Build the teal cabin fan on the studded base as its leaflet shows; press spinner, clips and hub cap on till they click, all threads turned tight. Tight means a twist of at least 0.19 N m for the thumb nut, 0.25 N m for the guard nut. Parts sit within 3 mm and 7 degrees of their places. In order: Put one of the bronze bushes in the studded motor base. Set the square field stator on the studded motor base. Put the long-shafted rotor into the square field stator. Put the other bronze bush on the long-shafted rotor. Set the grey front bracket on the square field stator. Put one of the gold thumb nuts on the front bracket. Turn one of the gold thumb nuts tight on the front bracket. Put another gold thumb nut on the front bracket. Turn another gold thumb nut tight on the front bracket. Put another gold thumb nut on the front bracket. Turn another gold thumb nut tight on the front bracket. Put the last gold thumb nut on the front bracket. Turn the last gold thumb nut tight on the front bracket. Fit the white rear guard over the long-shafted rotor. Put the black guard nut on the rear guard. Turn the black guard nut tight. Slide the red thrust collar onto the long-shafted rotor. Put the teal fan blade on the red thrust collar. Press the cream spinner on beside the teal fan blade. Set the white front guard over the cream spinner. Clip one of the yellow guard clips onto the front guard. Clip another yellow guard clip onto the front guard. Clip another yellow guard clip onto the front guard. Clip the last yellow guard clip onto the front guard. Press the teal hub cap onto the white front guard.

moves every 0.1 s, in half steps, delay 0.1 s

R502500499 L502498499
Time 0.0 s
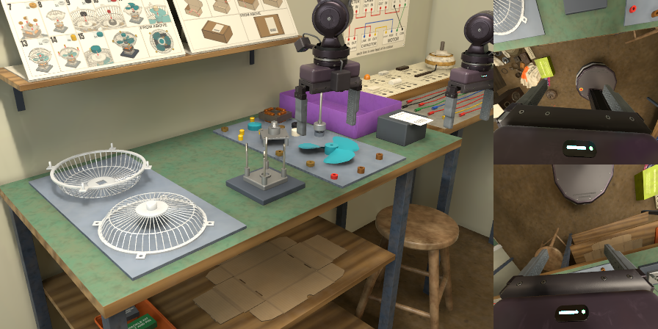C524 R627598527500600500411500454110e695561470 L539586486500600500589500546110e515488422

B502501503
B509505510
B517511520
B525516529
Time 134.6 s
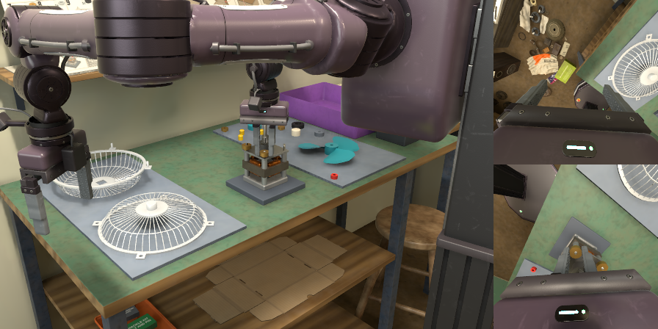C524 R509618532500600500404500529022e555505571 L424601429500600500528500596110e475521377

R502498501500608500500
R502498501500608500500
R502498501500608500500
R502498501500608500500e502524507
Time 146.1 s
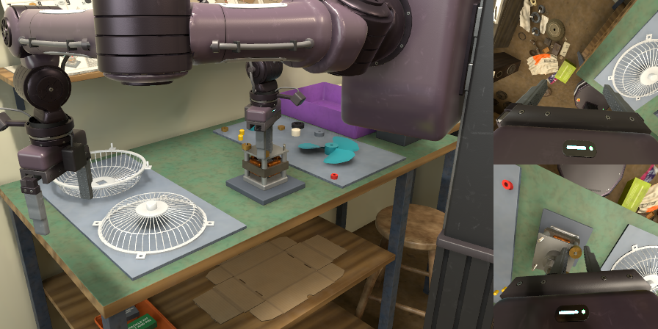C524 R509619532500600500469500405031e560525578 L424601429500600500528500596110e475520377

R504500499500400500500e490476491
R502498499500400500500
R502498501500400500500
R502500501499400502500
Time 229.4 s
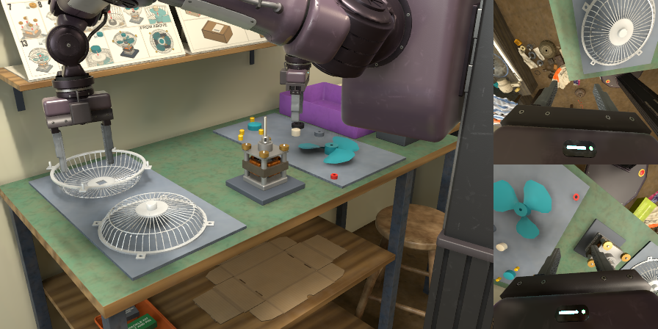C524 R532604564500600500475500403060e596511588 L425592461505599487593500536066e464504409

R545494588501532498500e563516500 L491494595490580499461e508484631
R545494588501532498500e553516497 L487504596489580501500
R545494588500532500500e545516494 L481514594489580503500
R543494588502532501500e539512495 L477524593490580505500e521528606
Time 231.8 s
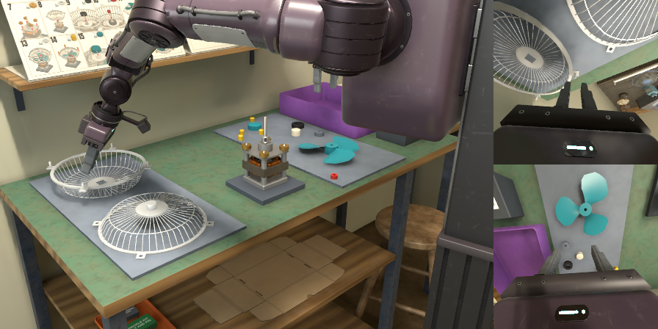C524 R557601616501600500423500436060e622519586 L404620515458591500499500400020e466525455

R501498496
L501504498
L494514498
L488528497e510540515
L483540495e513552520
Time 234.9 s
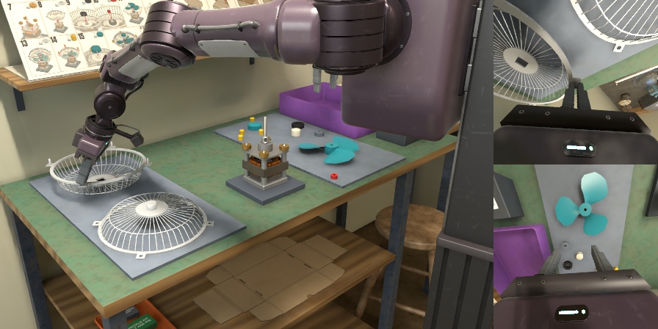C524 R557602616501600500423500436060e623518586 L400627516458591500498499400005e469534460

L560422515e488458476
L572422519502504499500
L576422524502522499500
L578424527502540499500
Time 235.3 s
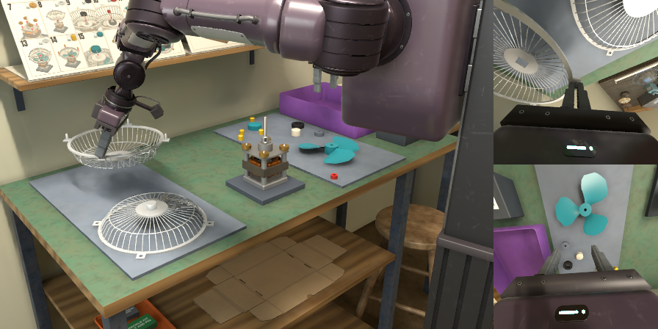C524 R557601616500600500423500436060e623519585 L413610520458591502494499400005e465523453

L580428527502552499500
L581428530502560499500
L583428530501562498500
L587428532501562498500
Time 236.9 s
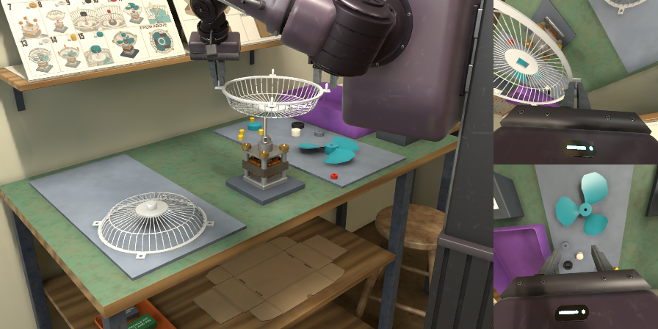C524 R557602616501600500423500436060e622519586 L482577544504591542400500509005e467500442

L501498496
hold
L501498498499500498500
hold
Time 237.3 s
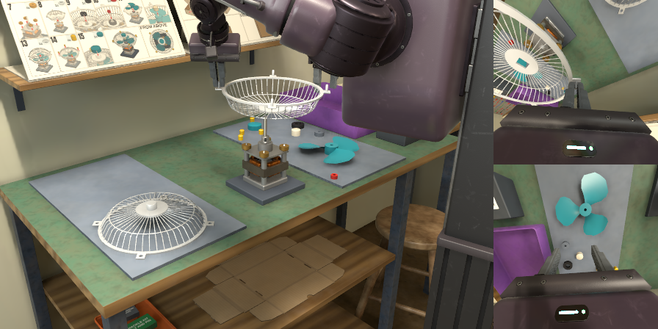C524 R557601616500600500423500436060e622519586 L482577544504591542400500509005e467500441

L496500499
L490506505501502498500
L486518511499504496500e503506520
L486534513499504496500
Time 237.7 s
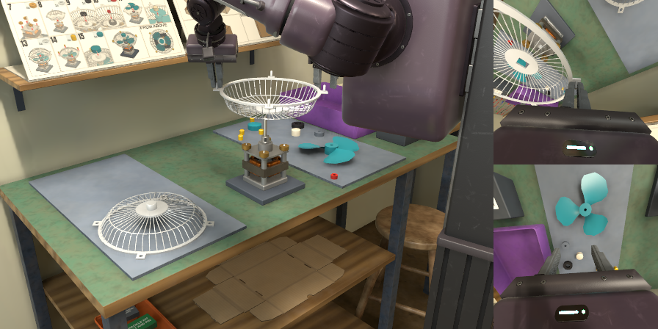C524 R557601616500600500423500436060e622519586 L480579545505591542401501510005e467501442

L487546509
L493554502501502498500
L499550498
L502536494
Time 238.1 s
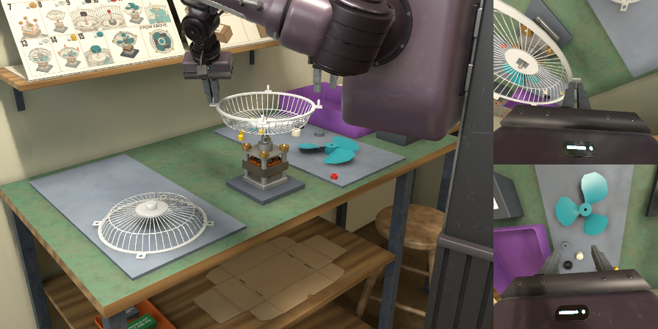C524 R557602616501600500423500436060e622518586 L478590548507591541401502512005e466505446

L502520494
hold
hold
hold
hold
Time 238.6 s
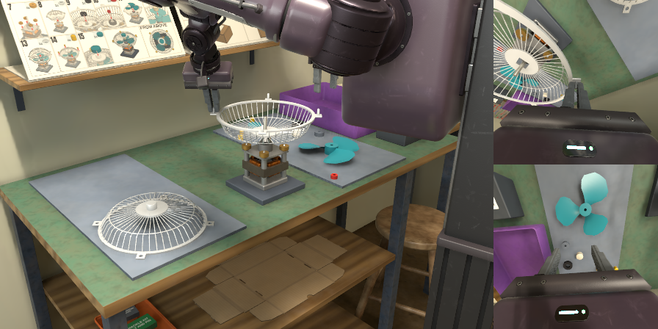C524 R557601616500600500423500436060e622518586 L478594548507591541401502512005e466508447

hold
L501498498
hold
L501498498
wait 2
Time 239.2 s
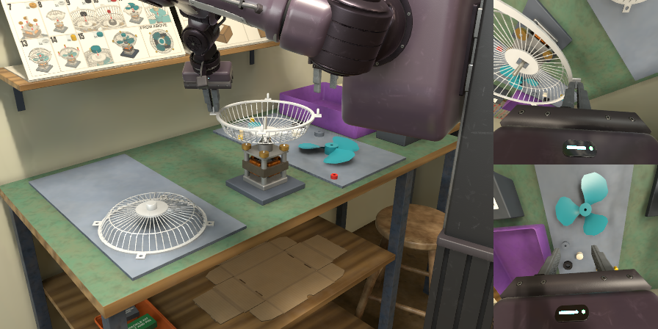C524 R557601616501600500423500436060e622518586 L478594548507591541401502512005e466508447

L501502496
L499506498
L499510498
L501510496
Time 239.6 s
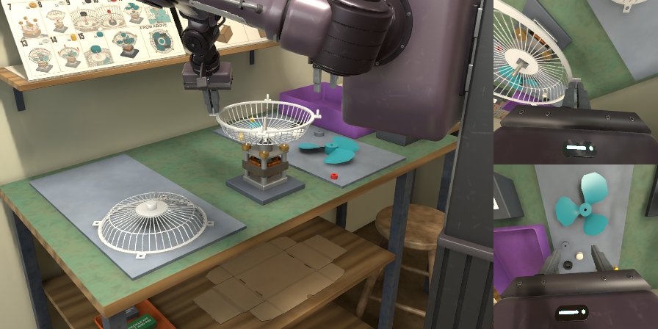C524 R557601616501600500423500436060e622518586 L477595548507591541401502512005e466509447

L503508497
L503506497
L499508498
L497508497
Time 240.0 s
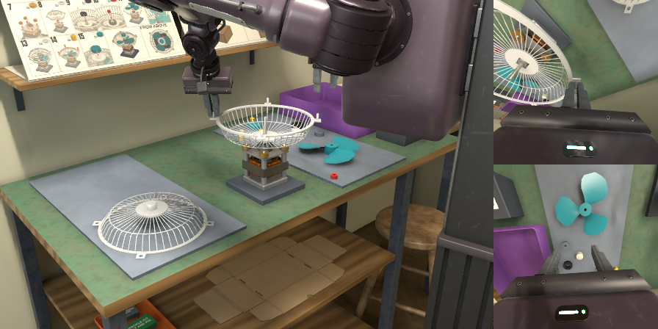C524 R557601616501600500423500436060e622518586 L477598548507591541401502512005e465510448

L499508496
L501508496
L503506497
L503502497
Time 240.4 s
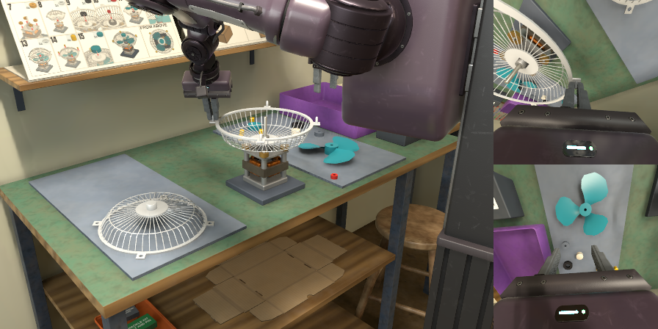C524 R557601616500600500423500436060e622518586 L477600548507591541401502512005e465511448

L506500495
hold
hold
L499498496
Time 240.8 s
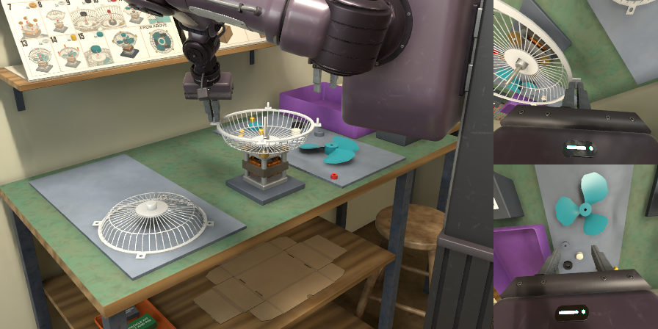C524 R557601616501600500423500436060e622518586 L478601548507591541401502512005e465512448

hold
hold
hold
L501498496500500500513
hold
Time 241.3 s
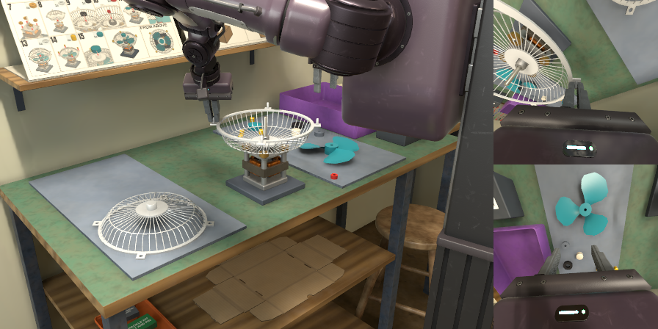C524 R557601616501600500423500436060e622518586 L477601548507591541401502512005e465512448

hold
hold
hold
hold
R499500502500492500497 L501492498
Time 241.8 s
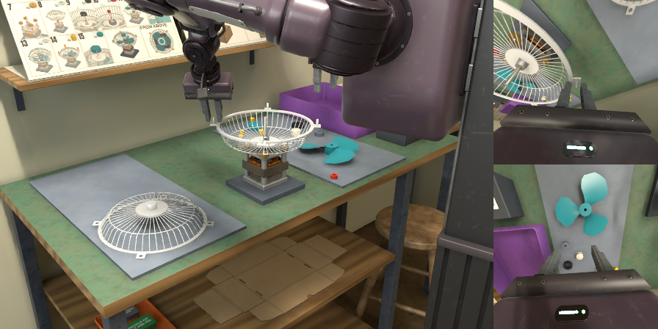C524 R557601616500600500423500436060e622518586 L478601548507591541401502512018e465512448

R497504510500476500500 L501480498499500502500
R494512519499456498500 L491464489501498504540
R492518529497434495500 L476448474501492502540
R488522534498422493500 L455448456498484499540
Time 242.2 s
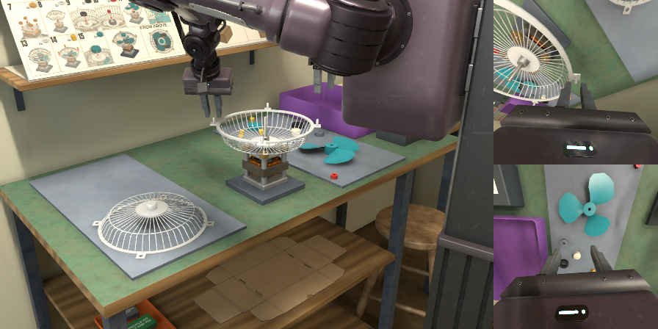C524 R556603619501600499437500423057e619518586 L477597547505591541401500512018e465509447

R487522536498420493500e433486510 L435466437494474500540
R487522538498420493500e429486506 L423488428494468500540
R486522540502418492500e430492505 L422504425494466500529
R487524538502418492500e445506503 L422514423492466500500
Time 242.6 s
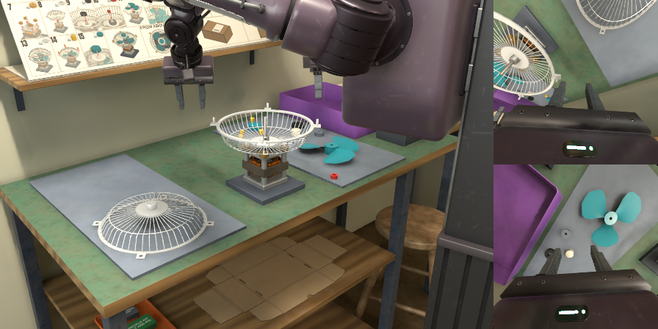C524 R553609628507600499492499400057e606515588 L463589535498592539400500493045e463505435

R489524538504420493500e455520504 L422518425492466498500
R489528538504420493500e464524502 L424520426492466498500
R487528536506418493500e470524502 L424522426492466498500
R486528535506418495500e477526502 L422522425492466498500
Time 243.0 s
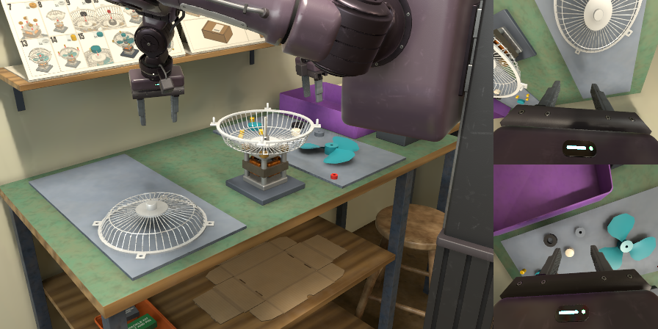C524 R550615637512599507553500415057e597518589 L445593519490594532406500467060e462507425

R484528535507420496500e485530502 L422522425496466499500
R484530533509420496500e491528502 L427520429498468499500
R485532531509418498500e498528501 L434518435498470499500
R485532531509418498500e499522502 L446514449500476500500
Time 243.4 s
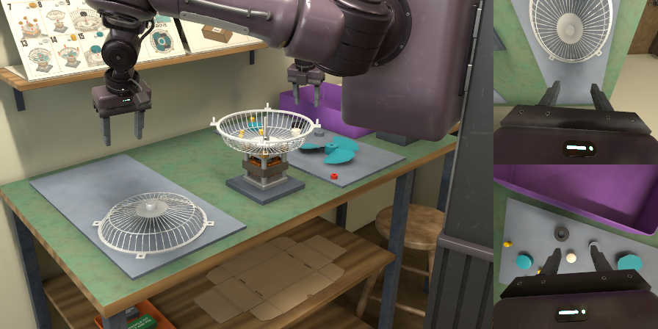C524 R547622645507598518593500462057e595524590 L428598503484596525417500444060e461510417

R483536528508420500500e500524500 L466508465500486500500e498508499
R486532521506430502500e502526501 L483502480499494502500e499500502
R492526512506448502500
R499516504504468501500
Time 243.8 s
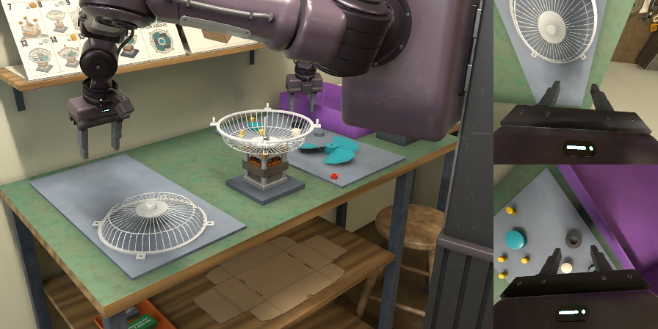C524 R543630652495597524598500521057e596529590 L419601495481596522425500434060e461511414

R501504498
hold
R499496498500500500500
hold
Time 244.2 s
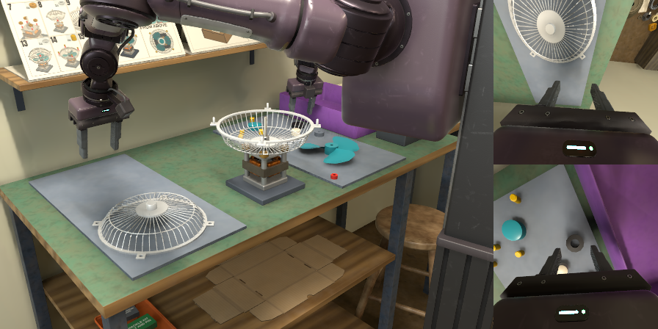C524 R542633653491597524594500535057e597530590 L419601495480596522425500434060e461511414

hold
R503498497
hold
R505498497
hold
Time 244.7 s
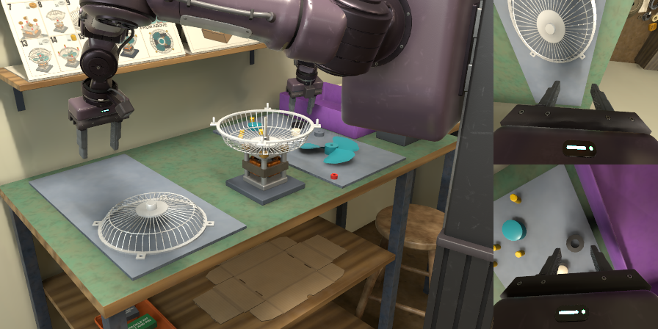C524 R542633653491597524594500535057e597530590 L419601495480596522425500434060e461511414

hold
hold
R498510499
R497524503
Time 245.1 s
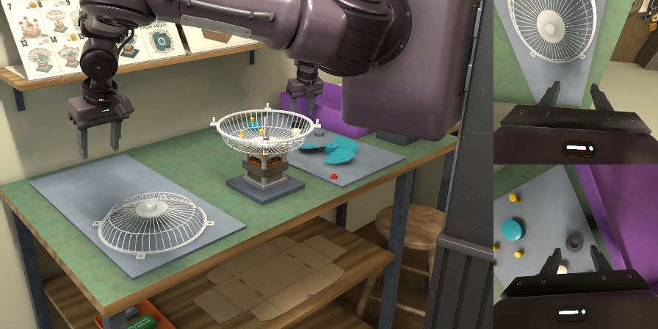C524 R543633653491597524594500535057e597530590 L419601495480596522425500434060e461511414

R496536505
R496542507
R496536507
R497524503
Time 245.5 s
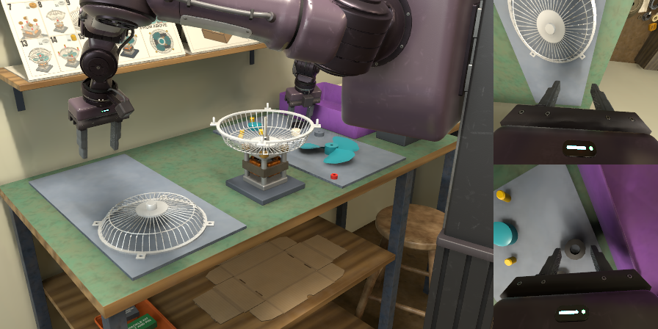C524 R541642655491597524594500535057e591535589 L419601495481596522425500434060e461511414

R500510500
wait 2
R501500496500500500460 L501500498
R501500496500500500460
R501500496500500500460
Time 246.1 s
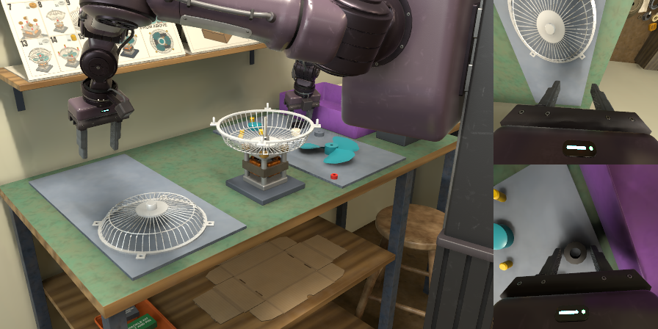C524 R541644656491597524594500535057e589538588 L419601495481596522425500434060e461511414

hold
hold
R502500499500500500460
R502500499500500500490
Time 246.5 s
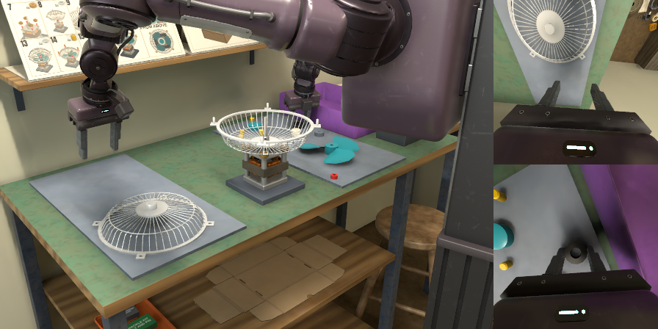C524 R541644656491597524594500535043e589538588 L419601495481596522425500434060e461511414

R502500499500500500490
R501500498502500501490
hold
hold
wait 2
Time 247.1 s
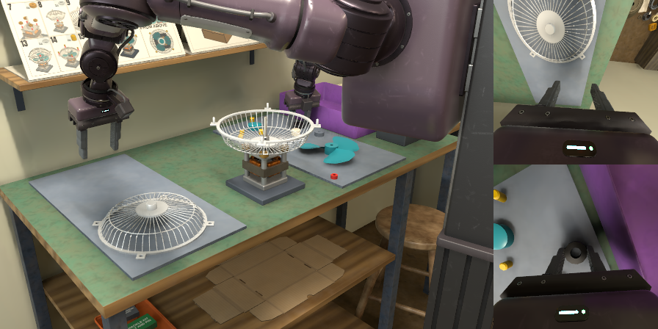C524 R541644656491597525594500535043e589538588 L419601495480596522425500434060e461511414

R502488499
R502474494
R496456472
R491444445
R488438426498500499500
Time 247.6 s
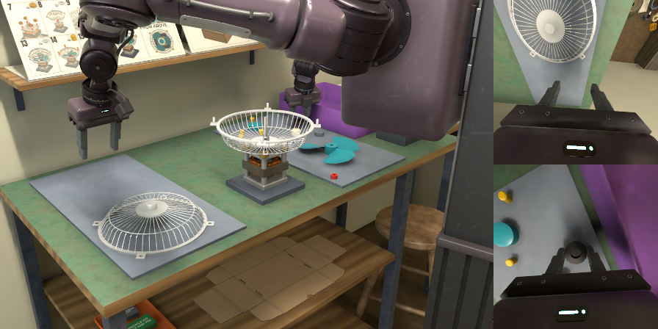C524 R540640653491596525594500535043e593534589 L419601496481596522425500434060e461511414

R485440414
R482442411e530470498
R481444409500496500500e526472497
R481446409500490500500e524478497
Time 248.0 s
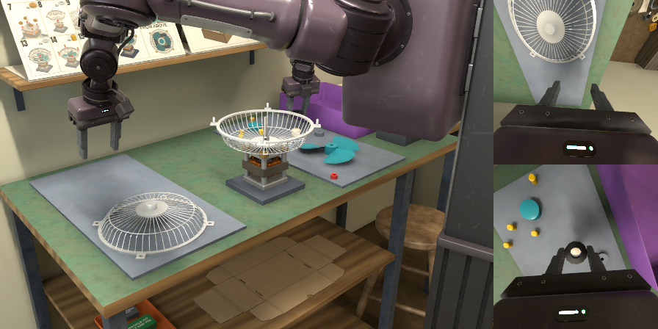C524 R537626636491596525594500535043e604526590 L419601495481596522425500434060e461511414

R483446410498484499500e518482497
R481444407498480499500
R481448407498476499500
R481448407498476499500
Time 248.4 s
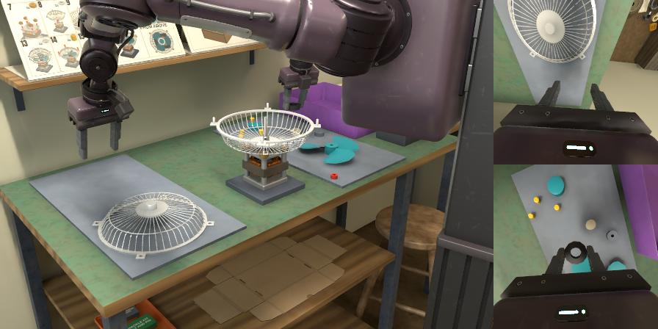C524 R532614616488596524589500545043e610521589 L419601495481596522425500434060e461511414

R481448407498476499500
R481450407499476498500
R479450406501476498500e475476501
R479450406500474500500e473470498
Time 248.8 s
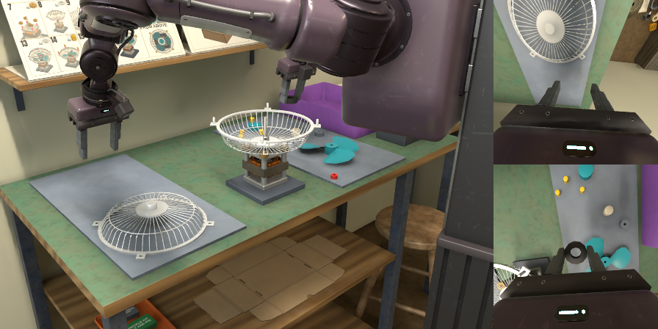C524 R528603596484597521579500561043e611518588 L419601495481596522425500434060e461511414

R482452405498476499500
R480452405498476499500e459466496
R478454404498476499500e452452492
R479462402498476499500e448446487
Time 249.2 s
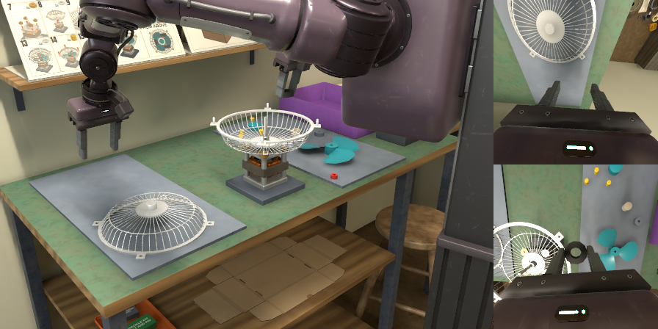C524 R523592575480596517566500575043e605511588 L419601495481596522425500434060e461511414

R479474402500476500500e442448483
R480498411500478500500e439468486
R484520425498480499500e440490491
R493528454498488499500
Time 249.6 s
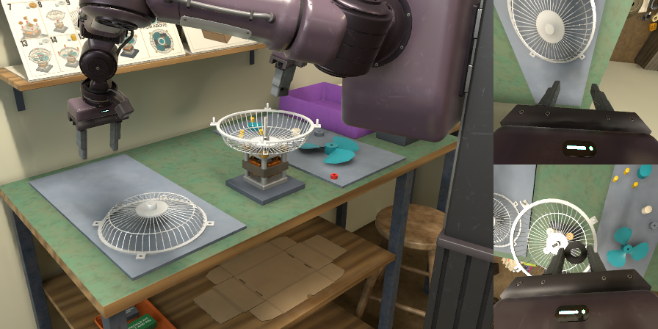C524 R518587554478596514552500586043e593501585 L419601495481596522425500434060e461511414

R497524482499494502500
R502514494
hold
hold
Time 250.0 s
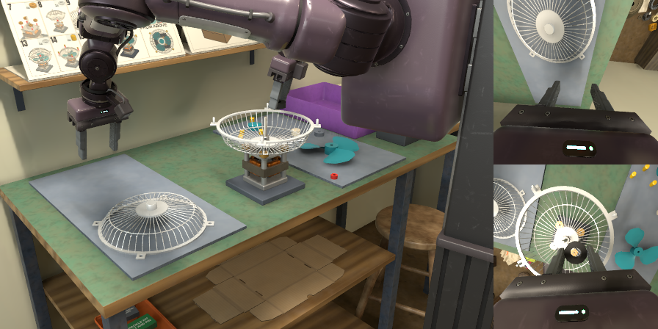C524 R517592548477597512546500589043e587502584 L419601495481596522425500434060e461511414

hold
hold
hold
R501500502
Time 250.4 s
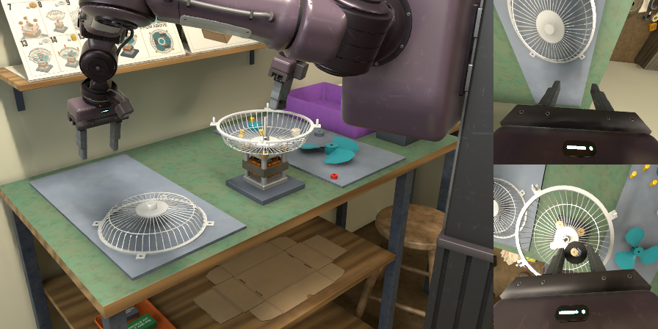C524 R517592548477597512546500589043e587502584 L419601495481596522425500434060e461511414

R501500502
hold
hold
R493502496
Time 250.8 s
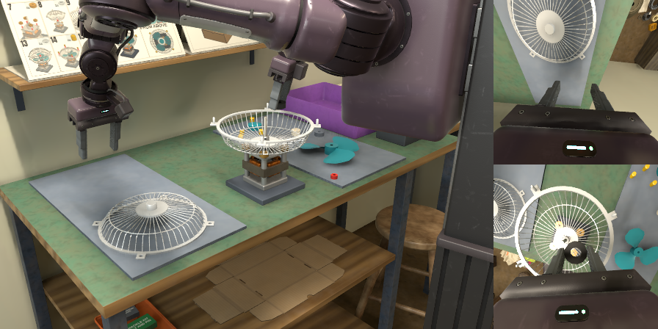C524 R517592548477597512546500589043e587502584 L419601495481596522425500434060e461511414

R482506489
R472512481
R464518479
R475526484
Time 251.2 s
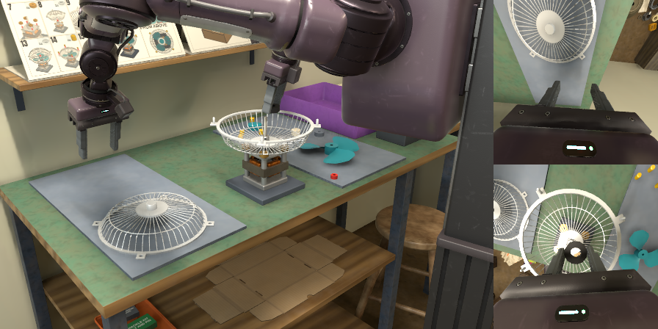C524 R512595546477597512546500589043e581502583 L419601495481596522425500434060e461511414

R492532493
R502536499
R504538501
R504536501e489516501
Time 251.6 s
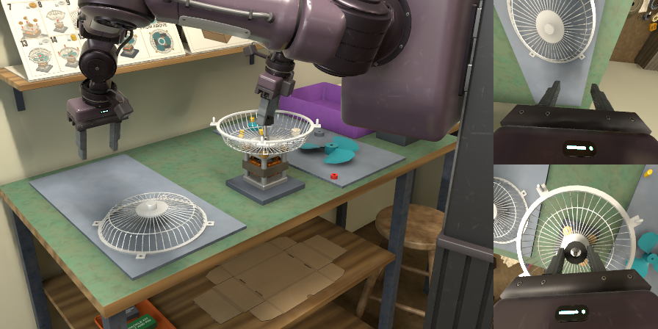C524 R509602544477597512546500589043e575506582 L419601495481596522425500434060e461511414

R502532499e488512499
R502524499
R502518499
R502512499
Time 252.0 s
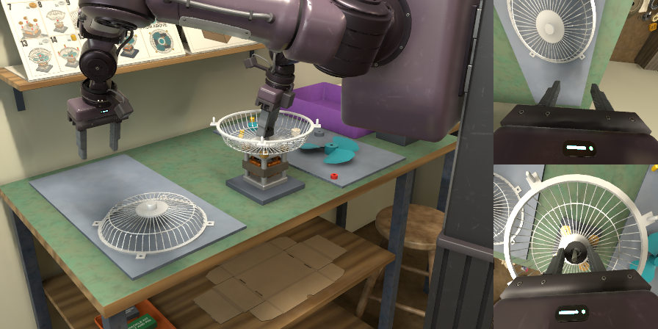C524 R509609544477597512546500589043e573509582 L419601495481596522425500434060e461511414

R502510501
hold
hold
hold
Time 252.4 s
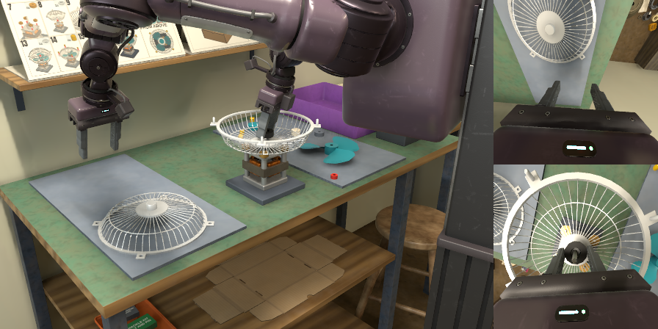C524 R509610544476596512546501589043e573510583 L419601495480596522425500434060e461511414

R504508499
R506506500
R506506502
hold
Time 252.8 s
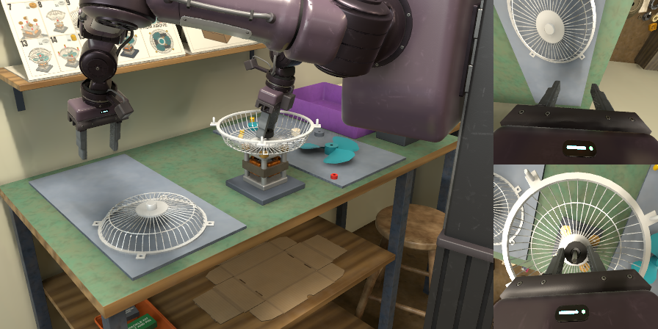C524 R509610544476596512546501589043e573510583 L419601495481596522425500434060e461511414

R504506501
hold
R501506502
hold
hold
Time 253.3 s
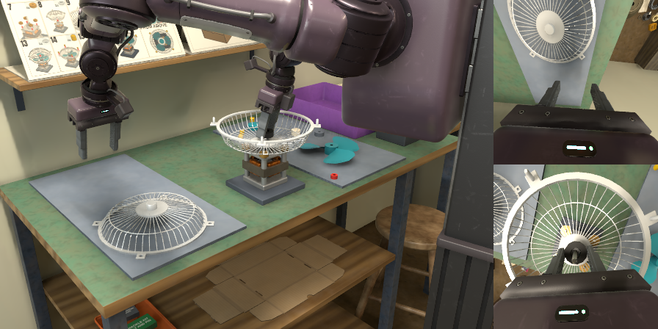C524 R509610544476597511546501589043e573510583 L419601495481596522425500434060e461511414

R502506501
hold
hold
R502506499
hold
R504506499
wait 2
R506506500
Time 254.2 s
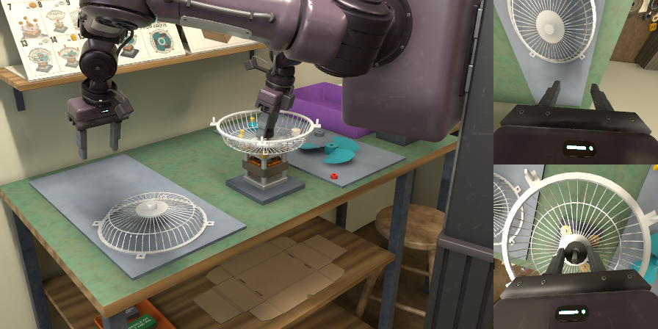C524 R509610544476596512546501589043e573510583 L419601495481596522425500434060e461511414

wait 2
R506506502
R505506504
hold
R503506505
hold
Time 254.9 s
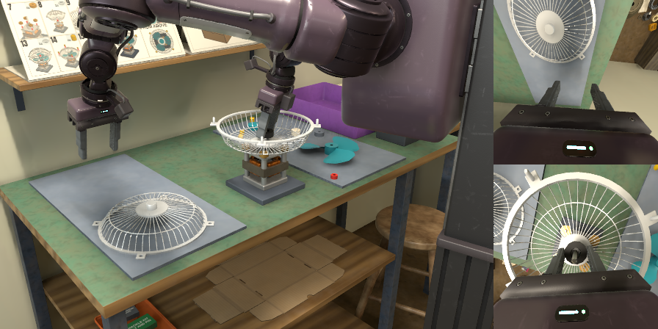C524 R509610544476596511546501589043e573510583 L419601495481596522425500434060e461511414

hold
R501506502
R499506502
hold
R500506500
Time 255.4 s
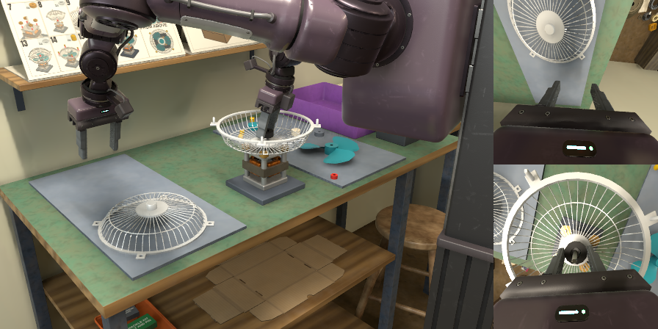C524 R509610544477597511546501589043e573510583 L419601495481596522425500434060e461511414

R501506498
hold
R503506497
R505506497
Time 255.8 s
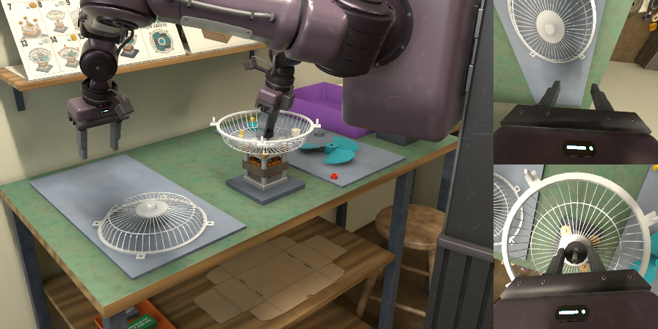C524 R509610544477597512546500589043e572510582 L419601495481596522425500434060e461511415

hold
R507506498
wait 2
R509506498
hold
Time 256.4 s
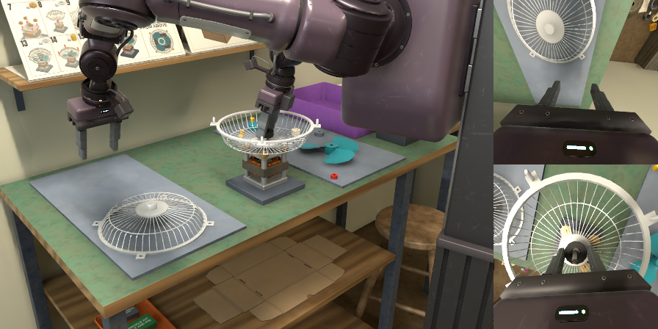C524 R509610544476596512546500589043e573510583 L419601495481596522425500434060e461511414

R508506500
R507502504
R505498506
R505498506
